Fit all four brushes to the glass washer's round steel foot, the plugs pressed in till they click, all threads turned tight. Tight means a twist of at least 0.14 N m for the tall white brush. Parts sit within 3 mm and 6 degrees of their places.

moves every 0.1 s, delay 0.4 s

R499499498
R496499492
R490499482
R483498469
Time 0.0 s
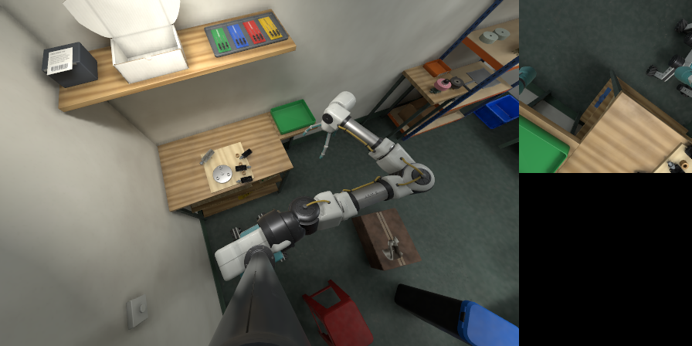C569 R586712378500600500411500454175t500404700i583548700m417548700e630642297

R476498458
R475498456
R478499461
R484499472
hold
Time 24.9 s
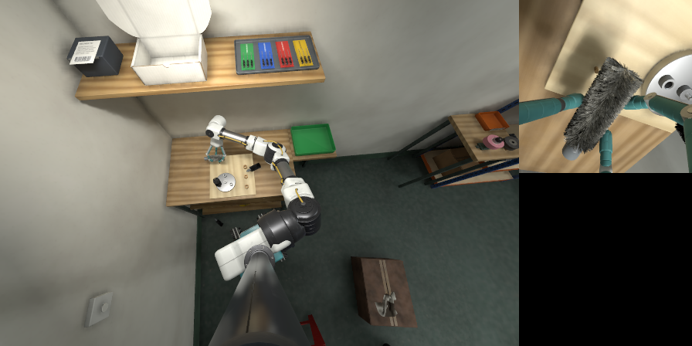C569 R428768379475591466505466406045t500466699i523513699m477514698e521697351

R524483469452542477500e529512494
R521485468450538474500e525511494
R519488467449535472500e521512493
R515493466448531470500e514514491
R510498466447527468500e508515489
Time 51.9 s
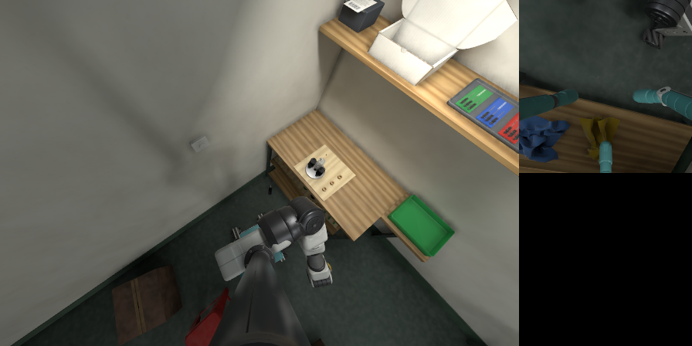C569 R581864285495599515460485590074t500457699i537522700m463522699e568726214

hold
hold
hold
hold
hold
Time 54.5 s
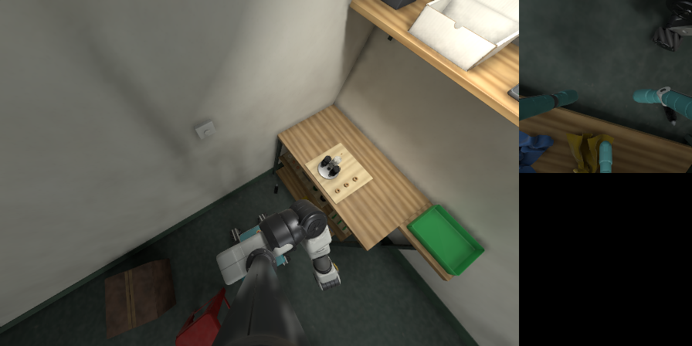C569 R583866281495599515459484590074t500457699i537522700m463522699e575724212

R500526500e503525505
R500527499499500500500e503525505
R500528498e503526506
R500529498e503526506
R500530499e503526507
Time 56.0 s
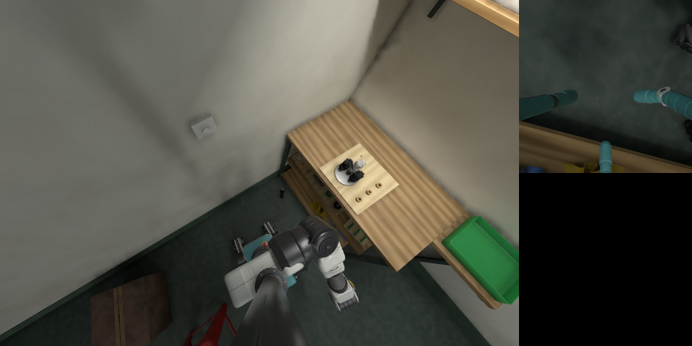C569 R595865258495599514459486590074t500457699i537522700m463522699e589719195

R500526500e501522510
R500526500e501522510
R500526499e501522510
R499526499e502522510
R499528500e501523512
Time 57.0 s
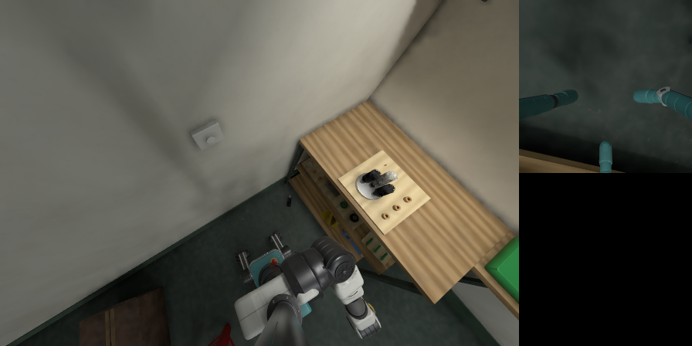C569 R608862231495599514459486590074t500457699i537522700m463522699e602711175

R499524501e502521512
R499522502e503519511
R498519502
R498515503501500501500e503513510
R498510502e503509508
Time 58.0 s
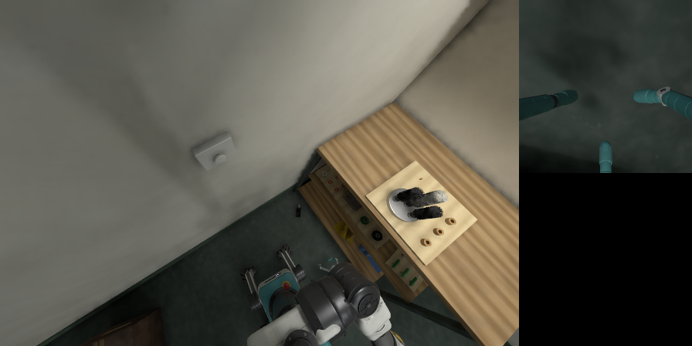C569 R622854205495599514459485590074t500457699i537522700m463522699e617701155

R500500501
R495501514
R488503530
R480505551500497499500
R473506566500493498500
R470507575501485496500
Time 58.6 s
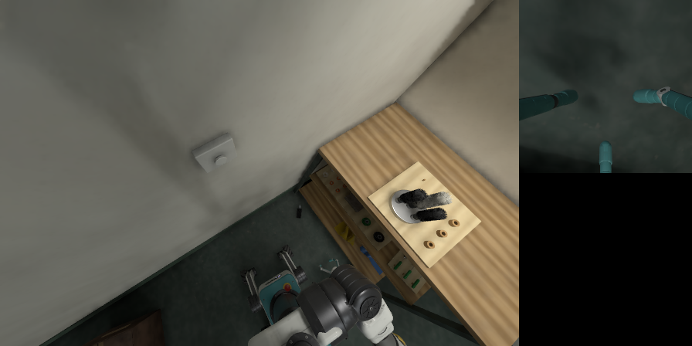C569 R622854205495599515459484590074t500457699i537522700m463522699e617700154

R468507579502478494500
R467507581503472493500
R467507582503470492500
R467507582502468492500
R467507582502468491500
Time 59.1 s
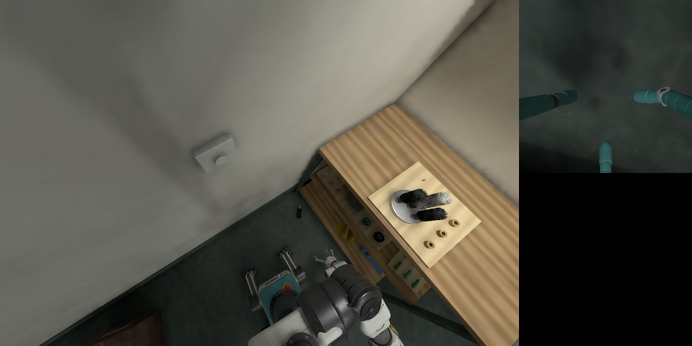C569 R615856222495599514454485587074t500457699i537522700m463522699e616708161

R467507582502467491500e497529569
R467507581502468491500
R467507582501469491500
R468507581501472492500
R468507581500478494500
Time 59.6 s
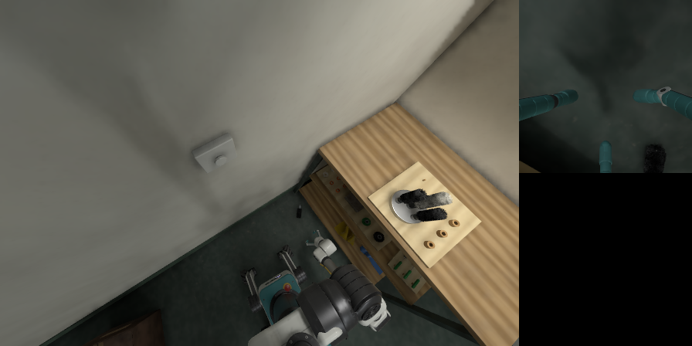C569 R603859254499599516423489563074t500457699i537522700m463522699e617720182

R470506577500486496500
R475504566
R481502550500497499500
R488501530
R493500515
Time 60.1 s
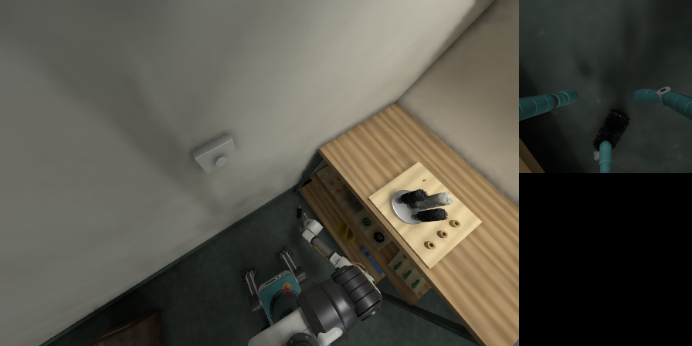C569 R591863284503598518404498528074t500457699i537522700m463522699e613729209

hold
hold
hold
hold
hold
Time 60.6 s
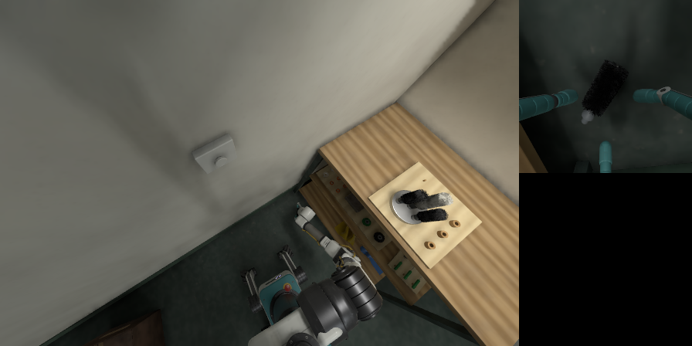C569 R584864303504598518402500521074t500457699i537522700m463522699e605733225

hold
R500498500
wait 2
R501507499500499499500
R502517498
R502527497501498500500
R502531497501499500500
R501529497
R500526498
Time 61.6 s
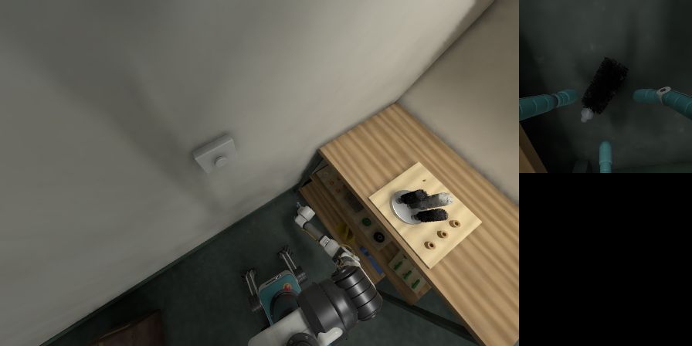C569 R584865304504598518402500521074t500457699i537522700m463522699e604733225

R500519499
R500514499
hold
R501503499
hold
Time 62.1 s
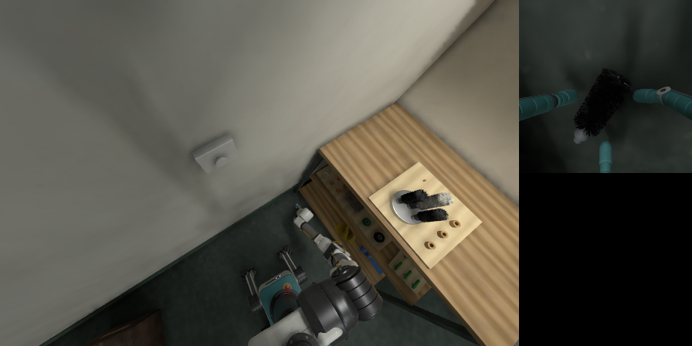C569 R584876303504598519402500520074t500457699i537522700m463522699e595735230

Rt500503500i497498500m502498500
Rt500508500i493495500m507496500
Rt500512500i490494500m510494500
Rt500504499i494497498m506497499
Rt500501500i498499500m501500500
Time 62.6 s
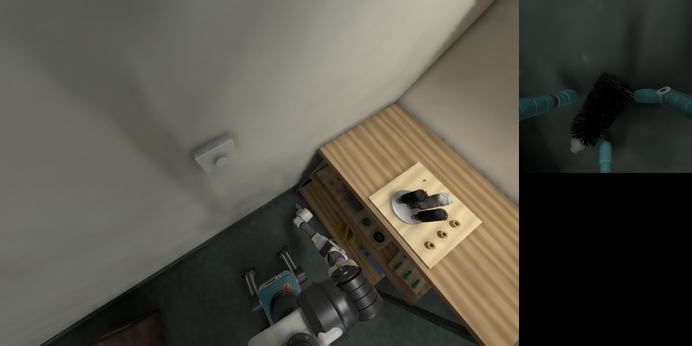C569 R585880303504598519402500520074t500457699i537522700m463522699e591736233

Rt500501500i499499500m501499500
Rt500507499i493496499m507496499
Rt500511498i487492497m513492497
Rt500513497i485491496m515491496
R500495500i490492497m511491497
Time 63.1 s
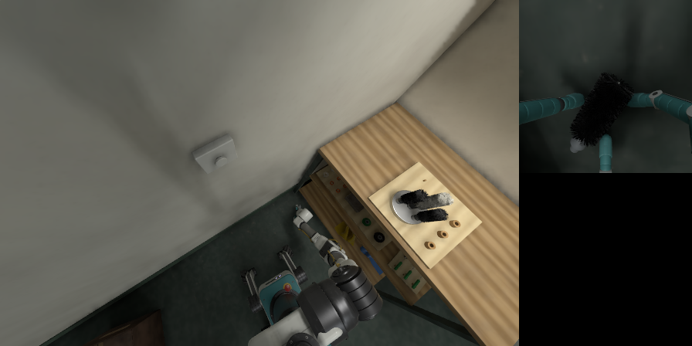C569 R585880303504598519402500520055t500466699i529517699m471517699e591736233

R500492500t500511498i495493498m506492498
R500487500t500508499i499494500m501494500
R500483500t500510498i498494499m502493499
R500479499t500514497i493491498m507490498
R500475499t500515497i492490497m508489497
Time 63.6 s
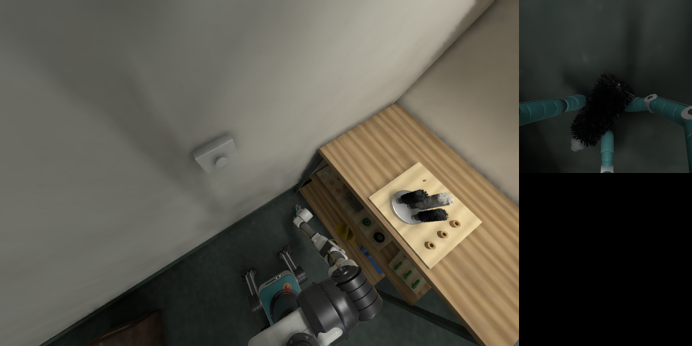C569 R585879303504598519402500520043t500469699i521514698m478515698e591736233

R499473499i493489497m508488497
R500473500t500514497
R500475500
R500479500
R500485499i495490497m506488497
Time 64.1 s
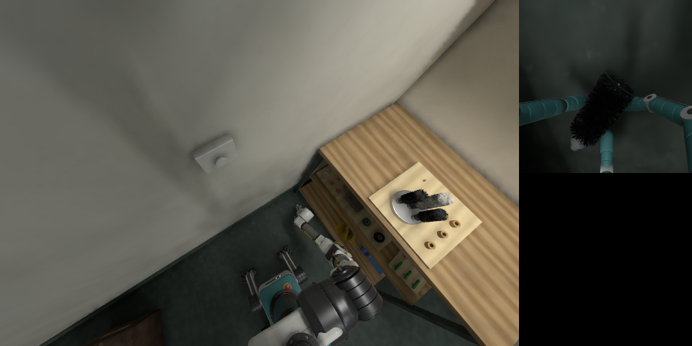C569 R584873302504598519402500520042t500469699i521514698m478515699e597735229

hold
hold
Ri496489498m506488497
hold
hold
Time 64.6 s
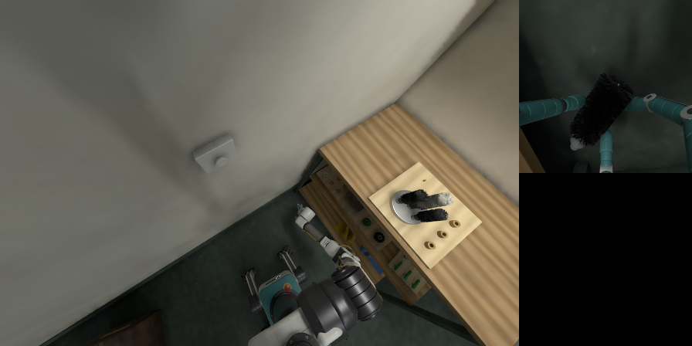C569 R584865303504598519402500520042t500468699i521513698m477514699e605733225

R501492489499506502500
R503485477497512505500i497490499m504488498
R505476459496516507500e523491462
R507469446496517507500e529486449
R508464437496515506500e531482441
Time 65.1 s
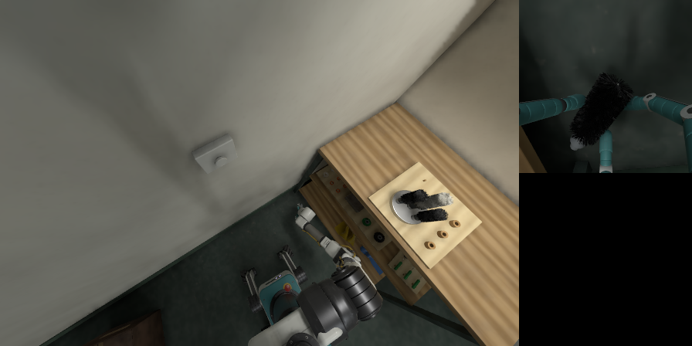C569 R584865302504598519402500520043t500468699i521513698m478514698e605732224

R508461433496514505500
R508460432496513505500
R508460431497512504500
R508460431497512504500
R508460431497511504500
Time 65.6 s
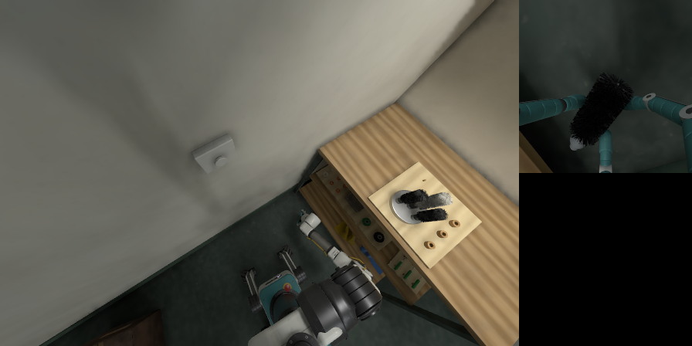C569 R586855285499599514408494539043t500468699i522513699m477514699e614729210

R508460432496511504500
R508461431496511504500
R508461432496512504500
R508461431496513504500
R508461433495514504500e500453444
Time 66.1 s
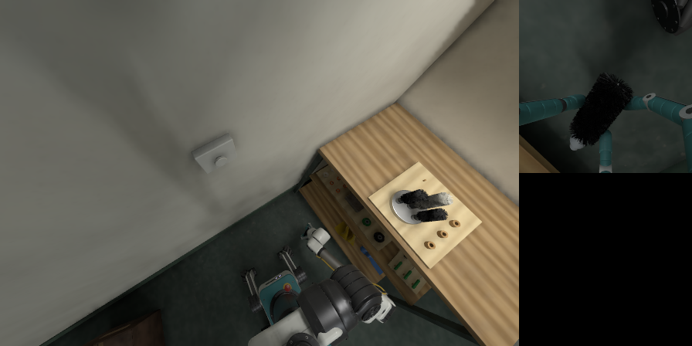C569 R588840259495599510416491553043t500468699i521513699m477514699e623717186

R508463436494515504500e497454449
R506469447494516504500e496461460
R505477461494516504500e499471475
R503486476496512503500
hold
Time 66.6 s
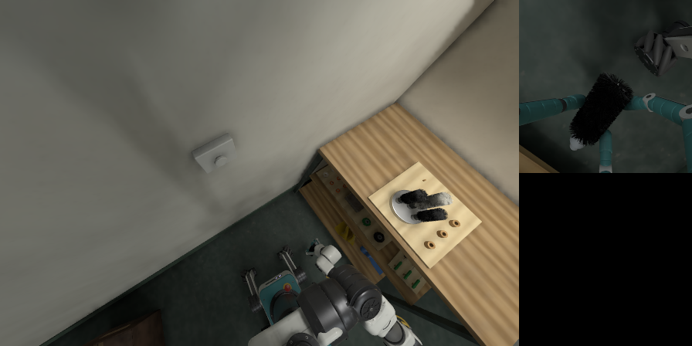C569 R591826233491599505427490567043t500468699i521513699m477514699e627700164

hold
hold
hold
hold
R499498500
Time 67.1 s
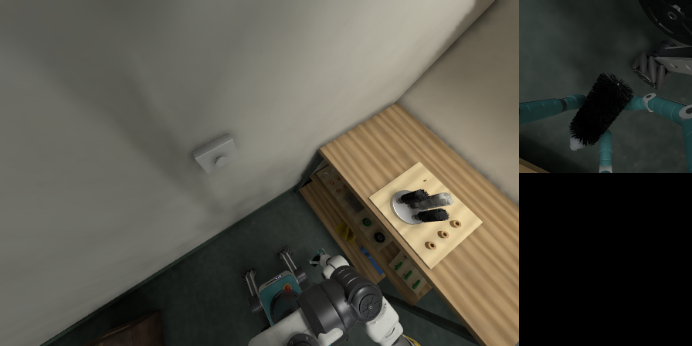C569 R593818220487599501439491579043t500468699i521513699m477514699e626689152

R499495501e505498503
R499491502e507495503
R499485502e511490503
R499479501e512486502
R499474501501500500500e514482502
R499468501e514478500
R499464500e514476499
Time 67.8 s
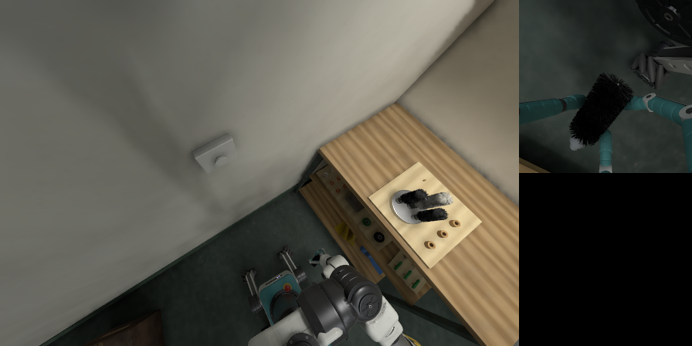C569 R592818221487599501439491579043t500468699i521513699m477514699e627689153

R499464500e513476498
R499465500e512477499
R500466500e511477499
R500466500e511477499
R500467499e510477499
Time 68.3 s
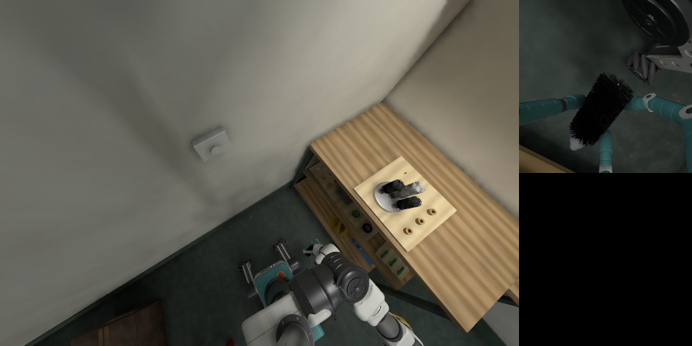C569 R584822236487599502439490579043t500468699i521513699m477514699e623695168

R500467499e510477499
R500469499e509478499
R500470499e508479499
R500471499e507479499
R500470499e508478500
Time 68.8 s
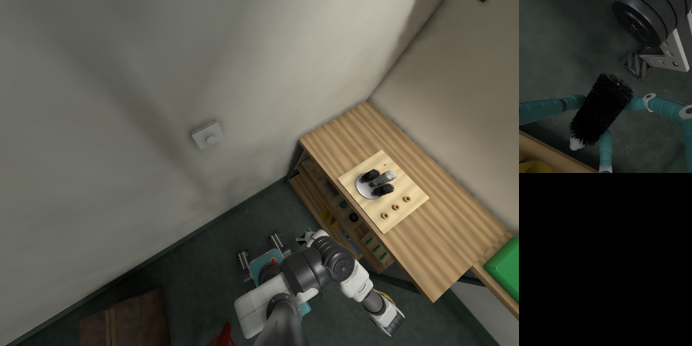C569 R575825254487599502439490579043t500468699i521513699m477514699e618702184

R500471499e508478500
R500473499e507479501
R500472499e507478501
R500472499e506477501
R500469498e507475500
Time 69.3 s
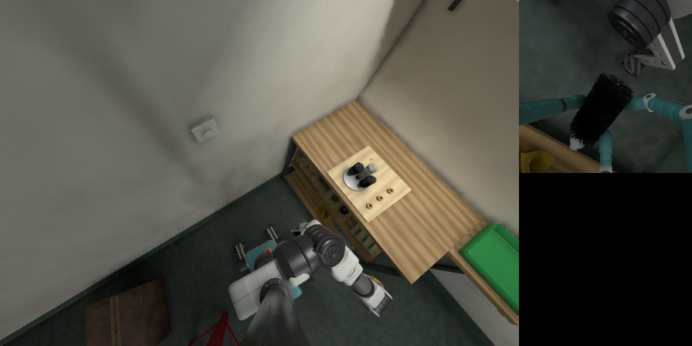C569 R568826268487599502439490579043t500468699i521513699m477514699e614707197

R500470499499500500500e506476501
R500470499e506475501
R500468499e507474502
R500469498e507473502
R500470498e507473502
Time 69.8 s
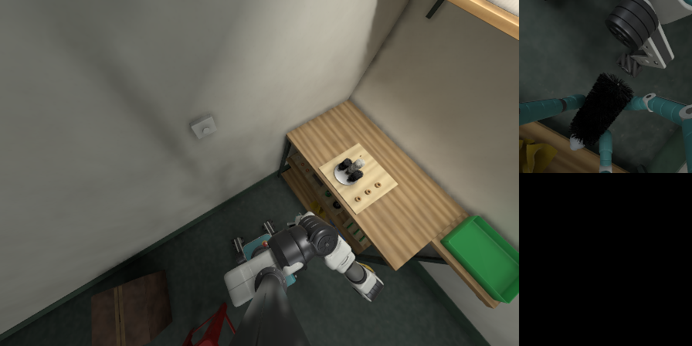C569 R562827279487599502439490579043t500468699i521513699m477514699e610710208

R500470499e506473502
R500470499e506473502
R500471499e506473503
R500473498e506474504
R500477498e505475505
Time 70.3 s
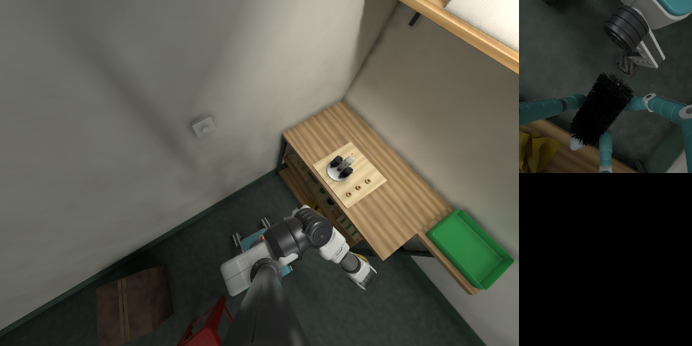C569 R557827288487599501439491579043t500468699i521513699m477514699e607712218

R500481499e504479505
R500487500e504485506
Re503491505
hold
hold
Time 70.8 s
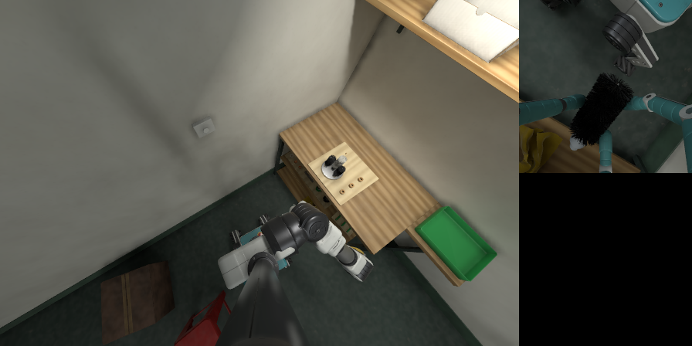C569 R554828293487599501439491579043t500468699i521513699m477514699e606712224

R499498499
hold
hold
Rm505489498 B500499499
B501498494
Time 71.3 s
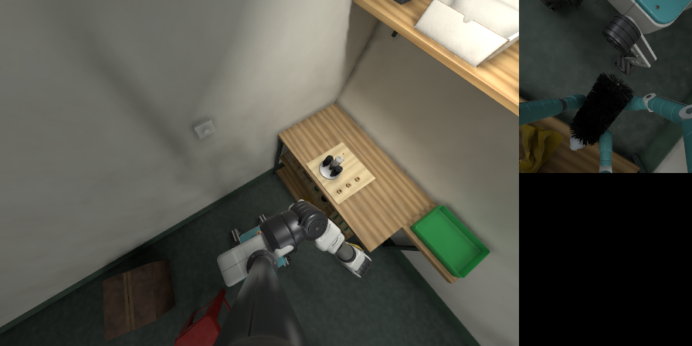C569 R553829295487599501439491579043t500468699i521513699m477514699e606713228

B502495486
B503492476
B504489467
B505487459
B505484451
B506482444
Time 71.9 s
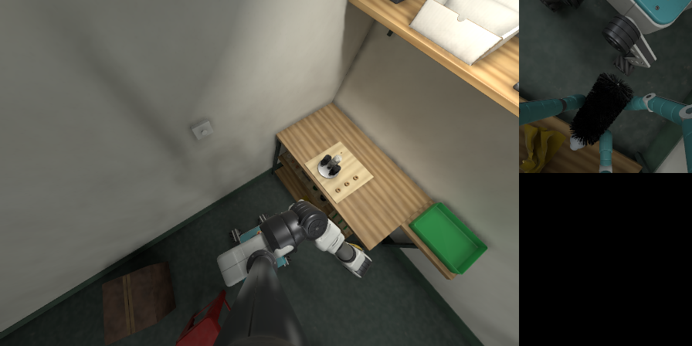C569 R554829296487599501439491579043t500468699i522513699m477514699e606713228

B507480437
B507478431
B507476426
B508474422
B509473418
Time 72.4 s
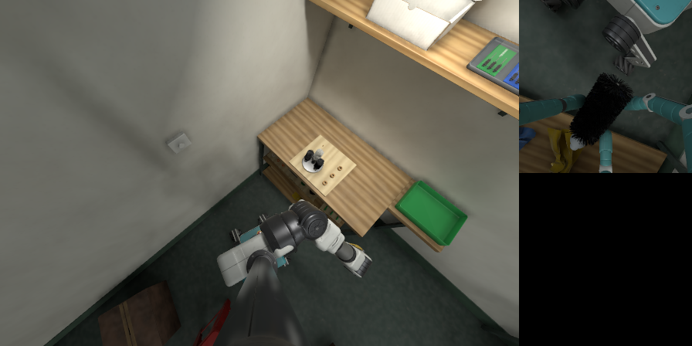C569 R554829296487599501439491579043t500468699i522513699m477514699e606713230

B509472415
R499499500500500499500 B508472413
B508472413
B508472413
B509472414
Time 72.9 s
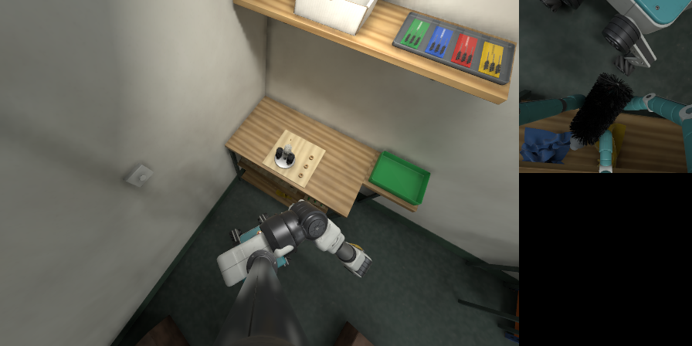C569 R554829295487599501439491579043t500468699i522513699m477514699e606713230

B509472416
B508473420
B507475424
B507477428
B507479433
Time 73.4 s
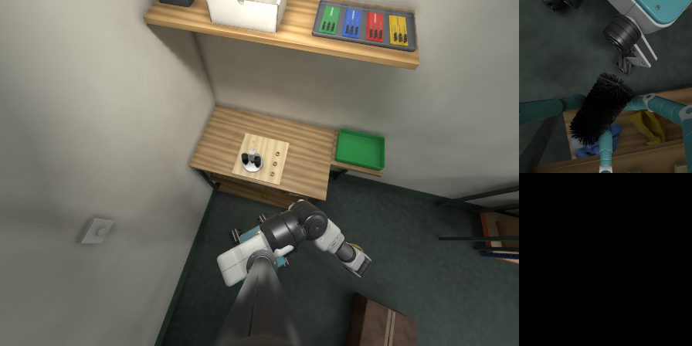C569 R554829295488599501439492579043t500468699i522513699m477514699e605713230

B507481440
B506483448
B505485455
B504488463
B503491471
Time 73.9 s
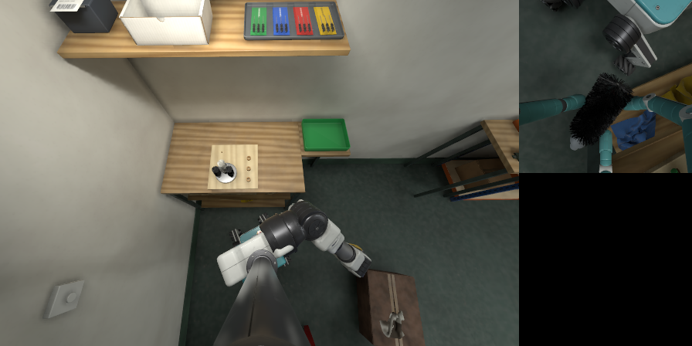C569 R553829295487599501439492579043t500468699i522513699m477514699e605713229

B502494480
B501496489
hold
hold
Ri498490498m506489497
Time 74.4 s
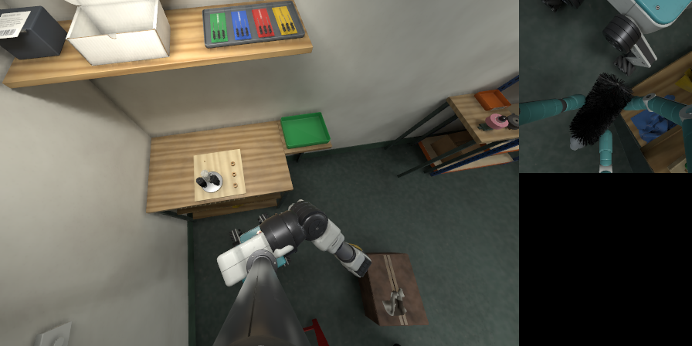C569 R553829295487599501439491579043t500468699i522513699m477514699e604713227

hold
hold
R501489496495497502500
R503477491489495505500
R505461487482491509500
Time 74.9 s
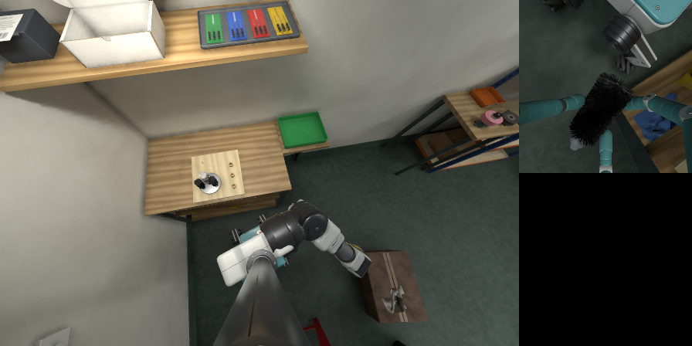C569 R553829295488599501439492579043t500468699i522512699m477514699e605713227

R505449486476489512500
R503437487474487514500e548458562
R500428488472486515500e542458562
R496421490473486515500
R492417493474487515500
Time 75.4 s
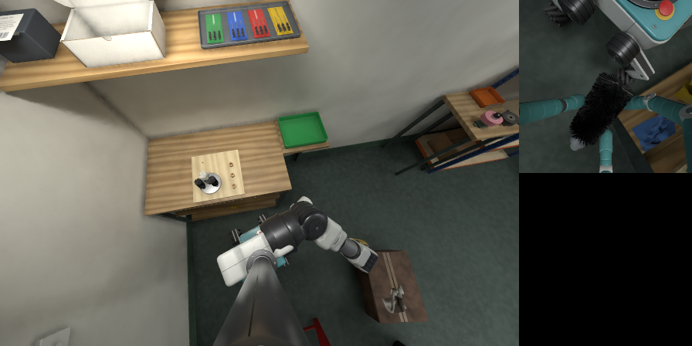C569 R554822292483598490435497576043t500468699i522512699m478514699e611709232

R488415497476489515500
R483416501477490515500
R478417505478491515500
R473419509479491515500
R469422514480491515500
